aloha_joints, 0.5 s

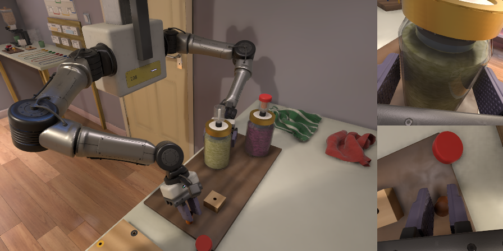R joints 86 55 -105 98 -126 57 69, 607 -352 57, 50 -11 -86, -21 -98 0, 21. L joints 85 25 -122 102 -76 -30 -23, 517 -58 94, 35 -93 -9, -94 -35 0, 94. Torso joints 417. Base. Camera 856 -674 595, -52 67 -53, 80 60 -2
[1.491, 0.432, -2.137, 1.778, -1.328, -0.517, -0.394, 1.00, 1.495, 0.967, -1.834, 1.712, -2.190, 1.001, 1.209, 0.22, 0.417, 0.000, 0.000, 0.000]

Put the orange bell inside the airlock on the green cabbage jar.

[1.487, 0.430, -2.138, 1.774, -1.333, -0.518, -0.391, 1.00, 1.566, 0.983, -1.845, 1.745, -2.126, 1.016, 1.140, 0.15, 0.419, 0.000, 0.000, 0.000]
